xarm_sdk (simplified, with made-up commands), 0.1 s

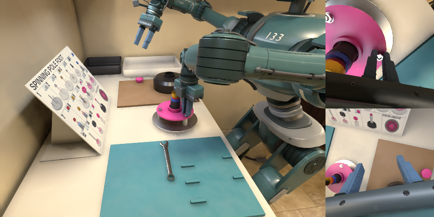R 474 -303 273, 46 21 -86, 43 -90 1, 66. L 325 -44 73, 1 0 -100, -44 90 0, 12. Base. Camera 517 580 477, -14 -85 -52, -99 16 0
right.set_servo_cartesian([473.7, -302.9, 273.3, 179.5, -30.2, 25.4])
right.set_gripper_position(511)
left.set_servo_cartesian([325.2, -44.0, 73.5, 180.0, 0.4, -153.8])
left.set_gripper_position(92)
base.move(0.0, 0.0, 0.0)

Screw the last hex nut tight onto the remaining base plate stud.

right.set_servo_cartesian([474.0, -302.6, 273.0, 179.5, -30.2, 25.4])
left.set_servo_cartesian([326.2, -42.9, 73.5, 180.0, 0.4, -184.3])
left.set_gripper_position(2)
